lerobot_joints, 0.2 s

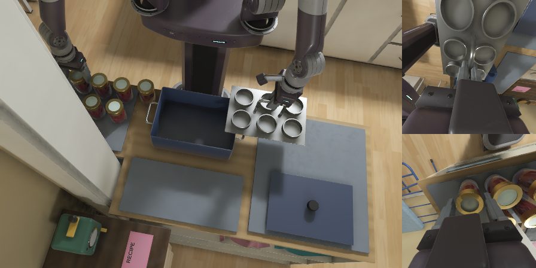R joints 41 21 37 102 0 20 140, 313 -410 94, 0 0 -100, 3 100 0, 69. L joints 22 0 37 106 13 42 58, 350 271 207, 0 -16 -99, 100 0 -1, 9. Torso joints 832. Base. Camera 869 96 1080, -39 -3 -92, -18 98 4
{"right_j1.pos": 41.3, "right_j2.pos": 20.5, "right_j3.pos": 37.3, "right_j4.pos": 101.8, "right_j5.pos": 0.3, "right_j6.pos": 20.4, "right_j7.pos": 140.1, "right_grip.pos": 73, "left_j1.pos": 22.2, "left_j2.pos": -0.5, "left_j3.pos": 36.8, "left_j4.pos": 106.2, "left_j5.pos": 12.7, "left_j6.pos": 41.8, "left_j7.pos": 58.3, "left_grip.pos": 10, "t1.pos": 832.5, "forward.pos": 0.0, "left.pos": 0.0, "turn_left.pos": 0.0}

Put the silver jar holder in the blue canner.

{"right_j1.pos": 41.3, "right_j2.pos": 20.4, "right_j3.pos": 37.2, "right_j4.pos": 101.8, "right_j5.pos": 0.0, "right_j6.pos": 20.7, "right_j7.pos": 128.8, "right_grip.pos": 73, "left_j1.pos": 12.0, "left_j2.pos": -1.9, "left_j3.pos": 36.8, "left_j4.pos": 108.3, "left_j5.pos": 14.8, "left_j6.pos": 40.0, "left_j7.pos": 66.5, "left_grip.pos": 0, "t1.pos": 832.7, "forward.pos": 0.1, "left.pos": 0.0, "turn_left.pos": 0.0}
